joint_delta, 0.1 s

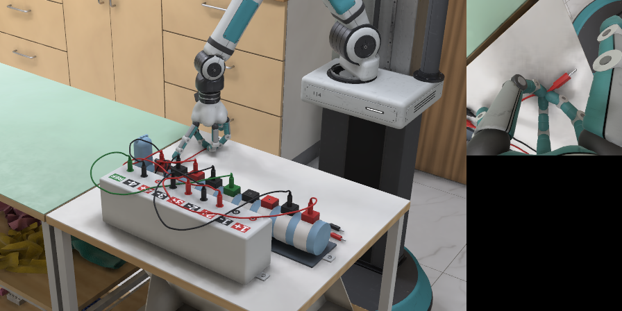R joints 33 26 122 0 32 -126, 425 -241 2, 0 0 -100, -5 100 0, 0, tips 0 -7 135, 110 -36 131, 6 7 135, -6 5 135, -111 -36 131. Torso joints 608. Base. Camera 1972 957 1006, -72 -52 -46, -59 81 1

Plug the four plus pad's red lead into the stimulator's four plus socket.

R500502499499498501500t500508494i494502505m495494495r506494495l506502505 B500500500
